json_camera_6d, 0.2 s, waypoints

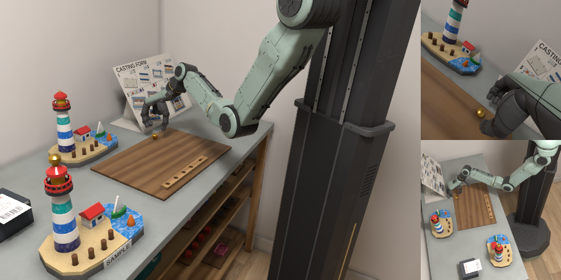R -221 -62 1404, -6 90 43, -89 -25 39, 50, tips 19 21 149, 31 91 150, 8 90 150, -13 49 80. Base. Camera 634, 6 -90 -43
{"arm": {"position": [-0.221, -0.062, 1.404], "rotation": [-0.457, 0.358, -0.814, -0.887, -0.249, 0.388], "gripper": 0.050, "thumb": [0.019, 0.021, 0.149], "index": [0.031, 0.091, 0.150], "middle": [0.008, 0.090, 0.150], "ring": [-0.013, 0.049, 0.080]}, "base": [0.000, 0.000, 0.000]}

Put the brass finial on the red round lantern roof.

{"arm": {"position": [-0.224, -0.048, 1.408], "rotation": [-0.457, 0.359, -0.814, -0.887, -0.249, 0.388], "gripper": 0.041, "thumb": [0.019, 0.027, 0.149], "index": [0.031, 0.086, 0.150], "middle": [0.008, 0.084, 0.149], "ring": [-0.013, 0.049, 0.079]}, "base": [0.000, 0.000, 0.000]}
